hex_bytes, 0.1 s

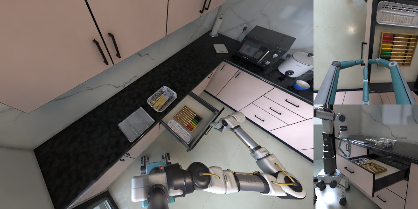R 536 966 313, -4 99 11, -31 -12 94, 18, tips 0 -15 199, 14 8 199, -13 8 199. Base. Camera 1163, -1 87 50, 100 1 0

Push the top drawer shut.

7BD7428757EB81B71FE54800800800800800800800800800800800800
